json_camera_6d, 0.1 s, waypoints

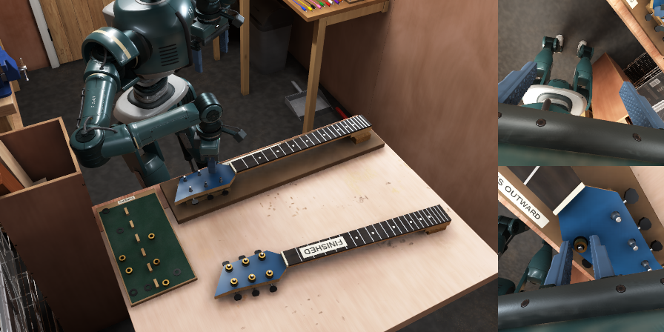R -103 -3 1397, 0 69 72, -3 72 -69, 25. L -106 -308 1398, 0 70 72, -55 60 -58, 110. Base. Camera 2036, 0 -70 -72
{"right": {"position": [-0.103, -0.003, 1.397], "rotation": [0.999, 0.023, -0.026, -0.035, 0.723, -0.690], "gripper": 0.025}, "left": {"position": [-0.106, -0.308, 1.398], "rotation": [0.833, 0.399, -0.384, -0.553, 0.597, -0.580], "gripper": 0.110}, "base": [0.000, 0.000, 0.000]}

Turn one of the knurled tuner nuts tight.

{"right": {"position": [-0.103, -0.003, 1.397], "rotation": [0.991, 0.095, -0.097, -0.136, 0.716, -0.685], "gripper": 0.010}, "left": {"position": [-0.106, -0.307, 1.398], "rotation": [0.833, 0.399, -0.384, -0.553, 0.597, -0.580], "gripper": 0.110}, "base": [0.000, 0.000, 0.000]}
